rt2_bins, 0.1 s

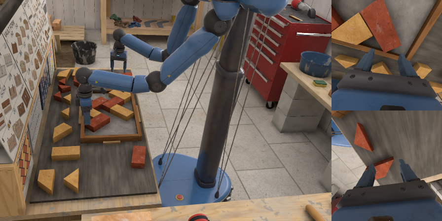R 429 -381 91, 0 1 -100, 98 -22 0, 66. L 615 131 91, 0 0 -100, -14 99 0, 66. Base. Camera 558 1403 971, -21 -81 -54, -98 19 10

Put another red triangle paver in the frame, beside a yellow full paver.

0 127 107 128 127 128 116 75 128 128 128 128 128 152 75 128 128 128
